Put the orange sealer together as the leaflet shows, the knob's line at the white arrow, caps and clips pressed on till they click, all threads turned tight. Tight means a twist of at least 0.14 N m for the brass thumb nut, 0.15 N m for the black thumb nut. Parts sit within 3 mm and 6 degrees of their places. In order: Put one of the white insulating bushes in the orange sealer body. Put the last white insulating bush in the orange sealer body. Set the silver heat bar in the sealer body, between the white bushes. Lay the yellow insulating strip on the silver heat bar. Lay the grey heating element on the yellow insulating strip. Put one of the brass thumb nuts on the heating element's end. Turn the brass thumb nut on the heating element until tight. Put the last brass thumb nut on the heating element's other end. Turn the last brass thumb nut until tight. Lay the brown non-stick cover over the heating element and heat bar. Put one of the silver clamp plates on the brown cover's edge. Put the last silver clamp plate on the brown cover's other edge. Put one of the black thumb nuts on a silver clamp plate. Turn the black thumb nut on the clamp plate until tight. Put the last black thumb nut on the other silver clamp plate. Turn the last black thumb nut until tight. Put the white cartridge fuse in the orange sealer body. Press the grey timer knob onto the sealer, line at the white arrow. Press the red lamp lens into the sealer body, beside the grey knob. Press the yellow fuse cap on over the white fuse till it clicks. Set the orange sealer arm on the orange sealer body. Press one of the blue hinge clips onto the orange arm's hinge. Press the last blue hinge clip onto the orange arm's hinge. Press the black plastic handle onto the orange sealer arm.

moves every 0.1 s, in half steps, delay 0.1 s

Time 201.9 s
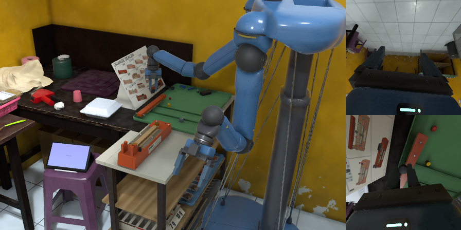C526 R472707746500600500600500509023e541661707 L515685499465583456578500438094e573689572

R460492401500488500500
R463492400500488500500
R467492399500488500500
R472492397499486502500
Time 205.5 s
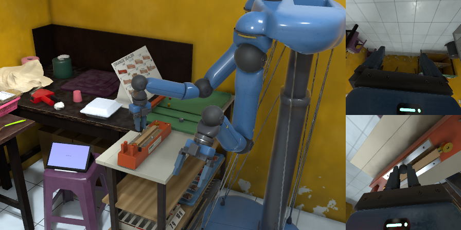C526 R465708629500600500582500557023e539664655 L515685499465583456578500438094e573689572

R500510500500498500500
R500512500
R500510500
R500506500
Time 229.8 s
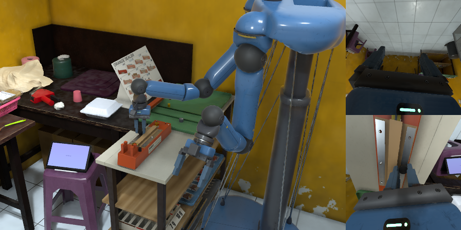C526 R465712629501600500401501517023e539664655 L515685499465583456578500438094e573689572

R502500501500598500500
R502500501500578500500
R500500500500550500500
R500500500500522500500
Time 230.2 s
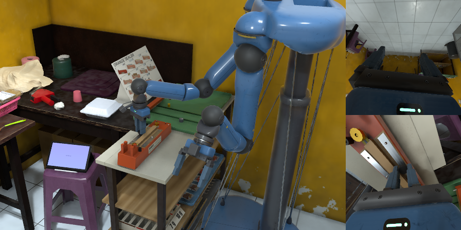C526 R465712629501600499438501578023e539664655 L515685499465583456578500438094e573689572

hold
hold
R502500501500500500510
R502500501500500500508
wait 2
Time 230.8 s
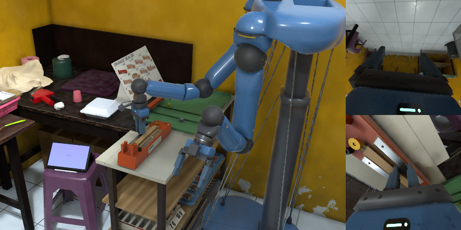C526 R465712629501600499446501584023e539664655 L515685499465583456578500438094e573689572

hold
hold
R498500499500496500500
R498500499500474500500
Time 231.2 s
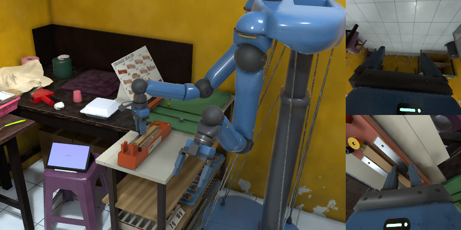C526 R465712629501600499446501584031e539664655 L515685499465583456578500438094e573689572

R500498500500448500500
R500498500499420502500
R500498500499400502500
R502500501500394500500
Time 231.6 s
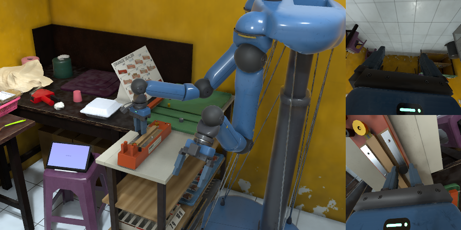C526 R465712629501600499418501558031e539664655 L515685499465583456578500438094e573689572

R500500500500392500500
R500500500500390500500
R500500500500390500500
R500500500500392500500
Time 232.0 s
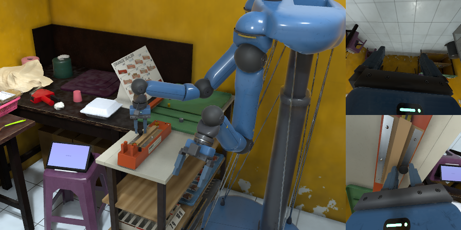C526 R465712629500600500402500479031e539664655 L515685499465583456578500438094e573689572

R500498500500392500500
R500498500502390501500
R500500500502390501500
R502500501500392500500
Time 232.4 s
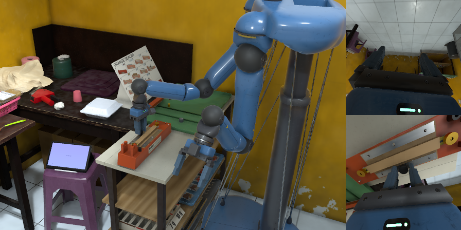C526 R465712629500600501451501413031e539664655 L515685499465583456578500438094e573689572

R502500501500392500500
R500500500500390500500
R500500500500390500500
R500498500500392500500
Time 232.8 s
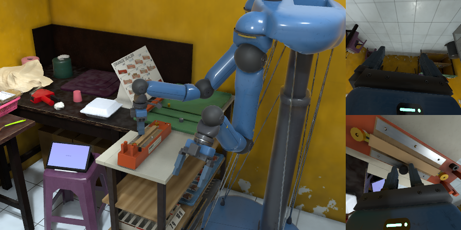C526 R465712629499600500532501405031e540665655 L515685499465583456578500438094e573689572

R500498500500392500500
R500498500502392501500
R500500500502392501500
R500500500500390500500
